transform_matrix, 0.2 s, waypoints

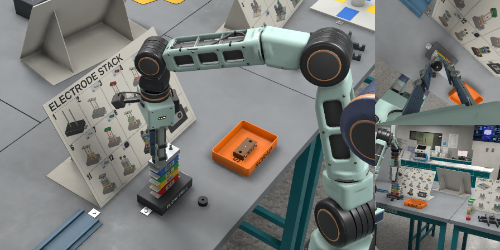R 480 79 165, 0 -1 -100, 82 -57 0, 34. Base. Camera -180 880 1182, 43 -61 -67, -81 -59 1
matrix: 0.570 0.821 -0.002 0.480 0.821 -0.570 -0.007 0.079 -0.007 0.002 -1.000 0.165; gripper: 0.034
base: 0.000 0.000 0.000

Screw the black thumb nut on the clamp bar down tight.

matrix: 0.126 0.992 -0.006 0.480 0.992 -0.126 -0.002 0.080 -0.002 -0.005 -1.000 0.165
